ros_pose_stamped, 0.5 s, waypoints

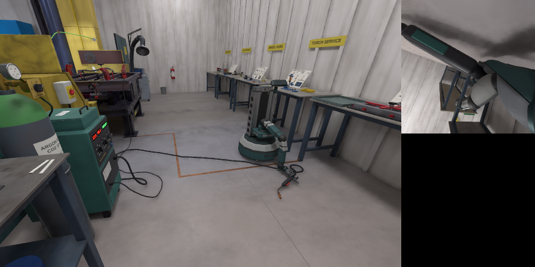R 690 41 108, 79 -14 59, 60 36 -72, 75, tips 15 13 124, 25 135 106, 4 71 126. Base. Camera 1886 -1323 1296, -89 21 -41, 24 97 0
pose: {position: {x: 0.6897, y: 0.0414, z: 0.1079}, orientation: {x: -0.200, y: 0.405, z: -0.527, w: 0.720}}
gripper: {position: 0.0750}
thumb: {thumb_x: 0.0153, thumb_y: 0.0131, thumb_z: 0.1245}
index: {index_x: 0.0249, index_y: 0.1353, index_z: 0.1061}
middle: {middle_x: 0.0037, middle_y: 0.0710, middle_z: 0.1265}
base: {forward: 0.0000, left: 0.0000, turn_left: 0.000}

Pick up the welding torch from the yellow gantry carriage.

pose: {position: {x: 0.7298, y: 0.0368, z: 0.1129}, orientation: {x: -0.200, y: 0.409, z: -0.526, w: 0.719}}
gripper: {position: 0.0737}
thumb: {thumb_x: 0.0154, thumb_y: 0.0132, thumb_z: 0.1245}
index: {index_x: 0.0248, index_y: 0.1367, index_z: 0.1053}
middle: {middle_x: 0.0037, middle_y: 0.0699, middle_z: 0.1265}
base: {forward: 0.0001, left: 0.0000, turn_left: 0.001}
